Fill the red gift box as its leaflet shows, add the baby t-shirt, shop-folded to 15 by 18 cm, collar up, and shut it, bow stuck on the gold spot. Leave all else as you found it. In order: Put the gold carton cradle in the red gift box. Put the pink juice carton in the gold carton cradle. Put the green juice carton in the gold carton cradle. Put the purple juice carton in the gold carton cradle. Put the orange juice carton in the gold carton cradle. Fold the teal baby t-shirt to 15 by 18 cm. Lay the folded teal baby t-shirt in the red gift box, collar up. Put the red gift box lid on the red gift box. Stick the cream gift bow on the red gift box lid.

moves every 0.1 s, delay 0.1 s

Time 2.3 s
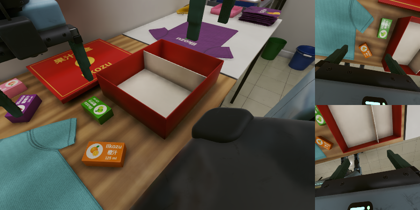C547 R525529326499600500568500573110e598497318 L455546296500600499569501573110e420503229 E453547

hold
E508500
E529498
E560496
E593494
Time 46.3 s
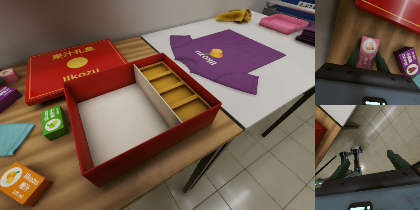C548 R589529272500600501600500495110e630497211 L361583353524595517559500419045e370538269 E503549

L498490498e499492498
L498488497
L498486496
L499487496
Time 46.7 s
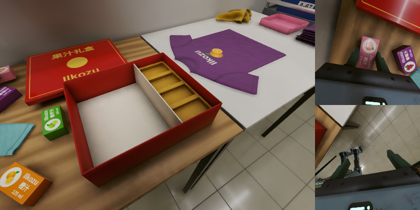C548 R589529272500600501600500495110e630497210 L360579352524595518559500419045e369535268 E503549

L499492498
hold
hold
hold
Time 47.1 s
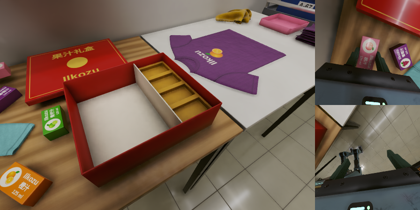C548 R589529272500600501600500495110e630497210 L360576351524595518559500419045e369534268 E503549

L500495492
L500490483
L502485473
L506483468
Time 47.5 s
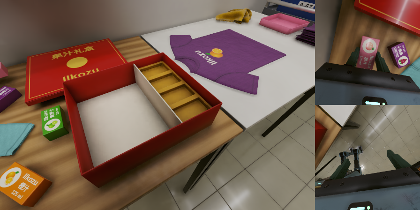C549 R589529272500600501600500495110e630497210 L360573346524595518559500419045e364534260 E503549

L512482469
L518483471
L525485473
L530486474
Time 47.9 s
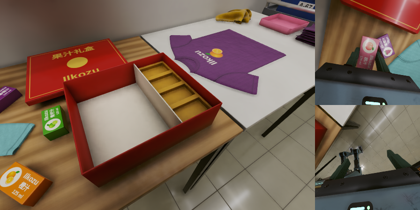C548 R589529272500600501600500495110e630497210 L366566333524595518559501419045e357535247 E503549

L533487477
L535488480
L535490482
L535492484
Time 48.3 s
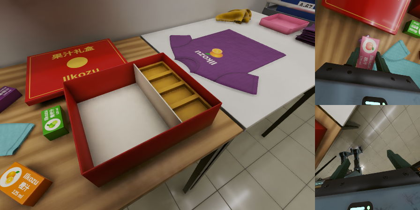C548 R589529272500600501600500495110e630497210 L380561323524595518559501419045e355536242 E503549

L535493486e500496497
L535494489e501494501
L536494491
L538495492
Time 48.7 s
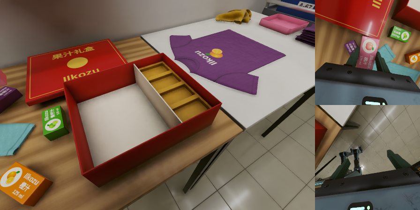C548 R589529272500600501600500495110e630497211 L395558318524595518559500419045e355535242 E503549

L539494494
L540494496499500500500
L540495497
L541495497
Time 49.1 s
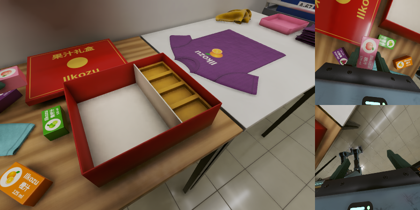C548 R589529272500600501600500495110e630497211 L412556315524596517559500419045e358532248 E503549

L542496497e510487518
L543497498
L542496498
L541497498
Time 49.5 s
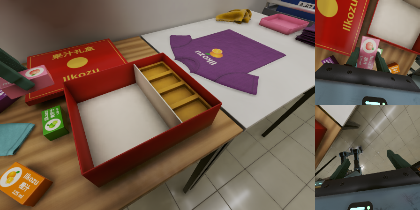C548 R589529272500600501600500495110e630497211 L431555314524596517559500419045e363527258 E503549

L541498498
L541498498
L541499497500501500500e520487522
L541499496500502499500
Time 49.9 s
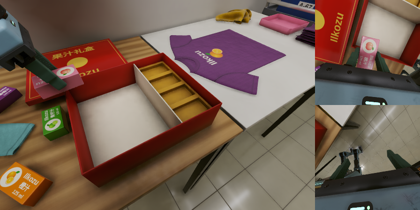C548 R589529272500600501600500495110e630497210 L449554313524596517559500419045e372522268 E503549

L541499495500502499500
L542500495500502500500
L543500495500503500500e530487522
L544500496500503500500
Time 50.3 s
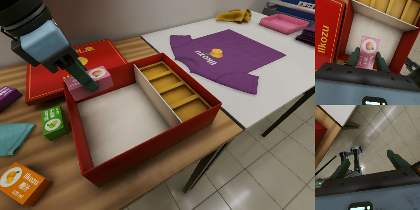C548 R589529272500600501600500495110e630497210 L467554311524596516556500417045e384517278 E503549

L543500496500502500500
L543500496500502499500
L542500496501503499500
L540500496501503500500e535491514
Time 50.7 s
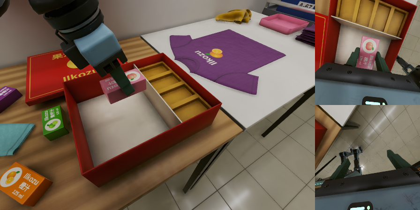C548 R589529272500600501600500495110e630497211 L486554309525596515553500415045e399514286 E503549

L538500496500502500500e533491511
L536500497500502500500e532494510
L532501497500502500500e529496508
L530501498500502499500e527498507
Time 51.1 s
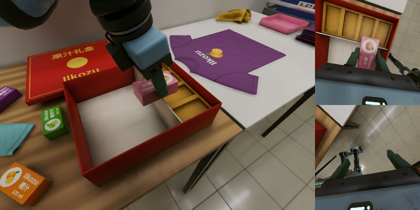C548 R589529272500600501600500495110e630497211 L502554307525596515550500413045e413511291 E503549

L529502498e525499506
L528504498e525499505
L525506498e524500504
L521506499e519501503
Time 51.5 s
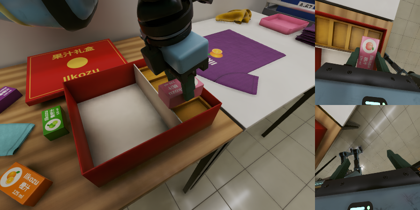C548 R589529272500600501600500495110e630497211 L514556306526596514549500413045e424510293 E503549

L514508500e513501502
L507510501
L503511501
L501510500
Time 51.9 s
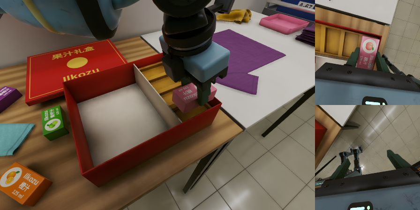C548 R589529272500600501600500495110e630497211 L520560306526595514549500413045e428512294 E503549

hold
hold
hold
L500506499500501500500
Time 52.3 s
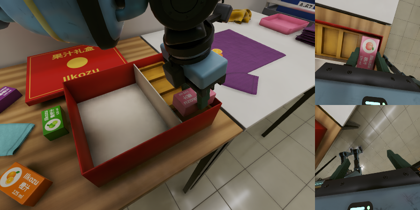C548 R589529272500600501600500495110e630497211 L520562306526595514549500413045e428512295 E503549

L500511499
L500511500500501500500
L500508500
L500507500
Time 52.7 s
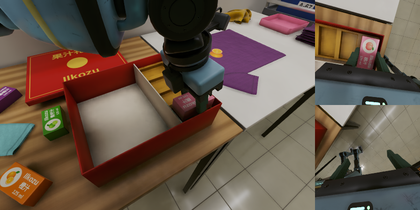C548 R589529272500600501600500495110e630497210 L520566306526595514548500412045e428515295 E503549

L500506500
L500506500
L500506500
L500507500
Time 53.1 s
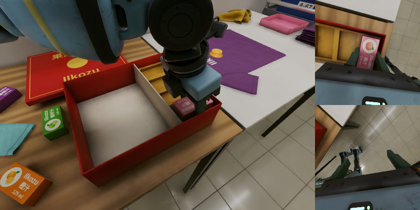C548 R589529272500600501600500495110e630497210 L520569306526595514548500412045e428516296 E503549

L500506499
L500504499
hold
hold
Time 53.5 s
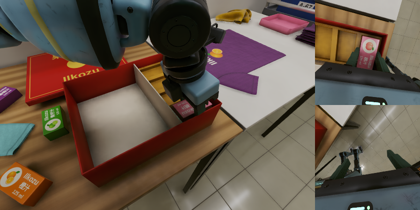C548 R589529272500600501600500495110e630497211 L520571306526595514548500412045e428517296 E503549

L500502500500500501510
L500502500500500501504
hold
hold
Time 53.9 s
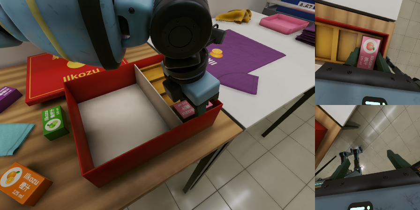C548 R589529272500600501600500495110e630497211 L520571306526596515548500412049e428517296 E503549

L500497500
L500491500
L500482501e499489496
L500474500e499486495
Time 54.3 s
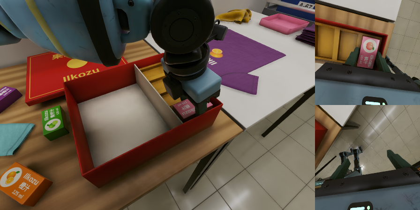C548 R589529272500600501600500495110e630497210 L520567306526596514548500412049e428515295 E503549

L500476500e499489496
L500488500e499495498
Le499498499
L500500500
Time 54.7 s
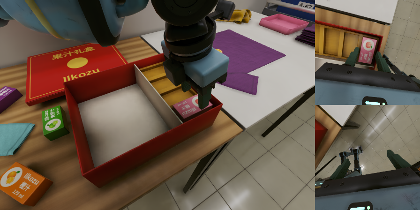C548 R589529272500600501600500495110e630497211 L520561306526596514548500412049e428512294 E503549

hold
L495499500499498500500
L487496500499496500500
L477492500499493501500
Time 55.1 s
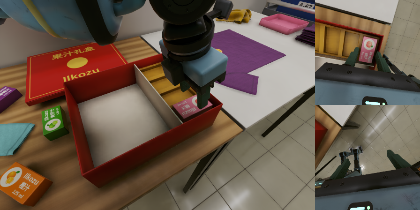C548 R589529272500600501600500495110e630497211 L517560306525596514550500414049e426511294 E503549

L467489499499489501500
L463491499499487501500
L464495499499486502500e471493490
L466498499498485502503e475492489
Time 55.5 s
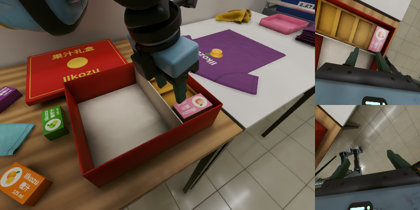C548 R589529272500600501600500495110e630497211 L503557306521596517565500424049e414509290 E503549

L468500499497484501500
L468501499497483501500
L469501498498483501500
L471501498498483501500
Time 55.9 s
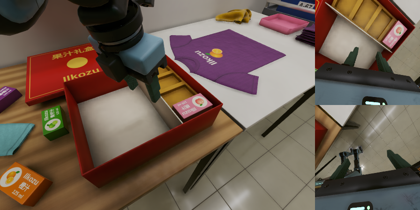C548 R589529272500600501600500495110e630497210 L489557305515597519582498443052e404508286 E503549

L472501498498484501500e481507494
L472501498497484501504e481510495
L472502499497483501500
L472502498498483502500
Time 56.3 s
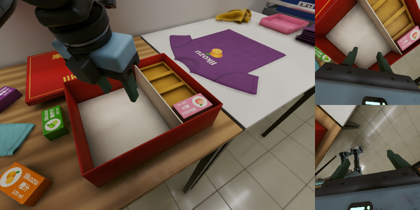C548 R589529272500600501600500495110e630497210 L478557305510598518593498462056e397510284 E503549

L472502498498483502500
L472502498498484501503
L472503499498484501500
L471503499497483501500
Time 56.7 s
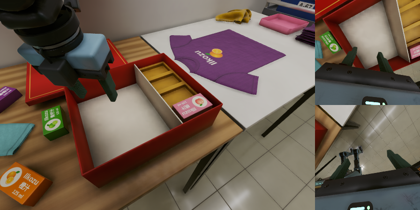C548 R589529272500600501600500495110e630497211 L464558304503599517599499490059e387512278 E503549

L470502498497483501500e482501485
L470503498498484501500
L470505499498484500500
L468508499498483500500
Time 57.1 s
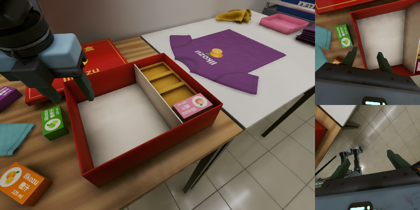C548 R589529272500600501600500495110e630497211 L451559303499599514599499515059e379514272 E503549

L467513499498483500500
L467517500498483500500
L466519500499483500500
L470518500499485500500e481513481
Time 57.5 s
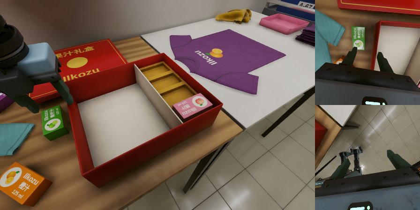C548 R589529272500600501600500495110e630497211 L437565303497599511592498540060e369520264 E503549

L474521500498489501500e487511486
L479522500497493503500
L485522500
L490521500496498506500
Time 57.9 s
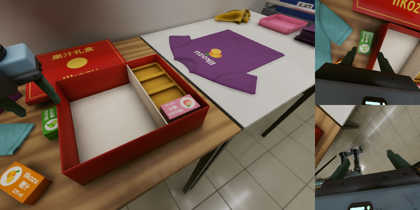C548 R589529272500600501600500495110e630497211 L431565304501599512587493549062e364523259 E503549

L491521501
hold
L492515500
L494504500
L496495500
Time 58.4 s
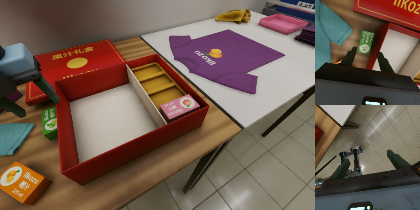C548 R589529272500600501600500495110e630497211 L431565303500599511587494550061e365523259 E503549

L498488500
L500486499
hold
L500498500
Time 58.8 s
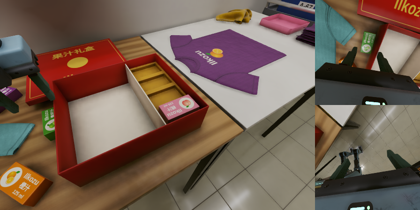C548 R589529272500600501600500495110e630497211 L431561303495600509586500550059e367520260 E503549

hold
hold
L495501501500501500500
L490501501500502500500
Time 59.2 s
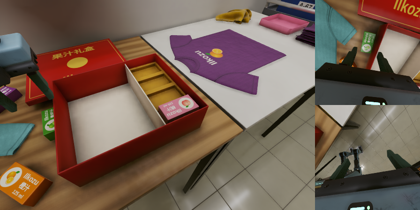C548 R589529272500600501600500495110e630497210 L431561303495599509587500550059e367520260 E503549

L488502501500502500500
L489503501
L494509501500501500500
L498516501e497504497
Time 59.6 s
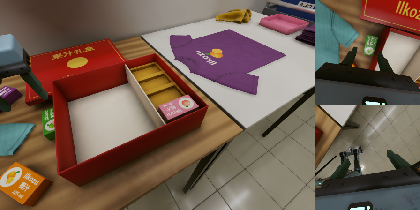C548 R589529272500600501600500495110e630497211 L426562303495599509588500548059e364523258 E503549

L500520501e498505499
L501518500e499504500
L503511501
L505504502
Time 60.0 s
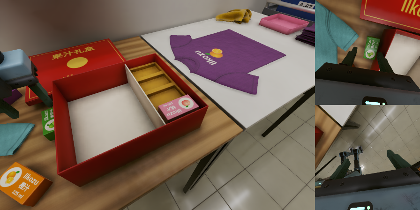C548 R589529272500600501600500495110e630497210 L426570303495600509588500548059e364524258 E503549

L507501502
L508500501
L508500501
L508500500
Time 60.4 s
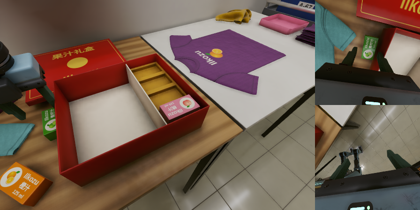C548 R589529272500600501600500495110e630497211 L429570304495599509588500548059e366523260 E503549

L508500500
L508500500
L508500500
L508500500
